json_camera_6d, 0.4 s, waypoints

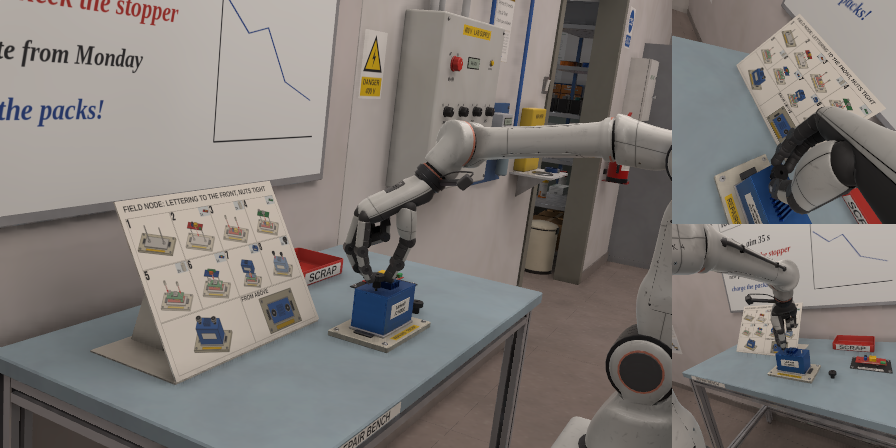R 82 92 1450, -10 97 22, -99 -8 -10, 18, tips 21 46 177, 35 84 178, 9 87 178, -14 59 81, -31 58 73. Base. Camera 513, 10 -97 -21
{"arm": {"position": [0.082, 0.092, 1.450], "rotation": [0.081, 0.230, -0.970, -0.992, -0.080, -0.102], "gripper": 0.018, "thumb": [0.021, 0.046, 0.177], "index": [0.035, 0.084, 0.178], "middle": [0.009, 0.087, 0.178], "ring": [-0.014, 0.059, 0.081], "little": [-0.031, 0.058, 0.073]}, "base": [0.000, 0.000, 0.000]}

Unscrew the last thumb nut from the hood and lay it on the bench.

{"arm": {"position": [0.082, 0.093, 1.451], "rotation": [0.570, 0.231, -0.788, -0.815, 0.040, -0.578], "gripper": 0.003, "thumb": [0.023, 0.064, 0.172], "index": [0.033, 0.074, 0.175], "middle": [0.008, 0.079, 0.175], "ring": [-0.015, 0.061, 0.080], "little": [-0.030, 0.059, 0.072]}, "base": [0.000, 0.000, 0.000]}
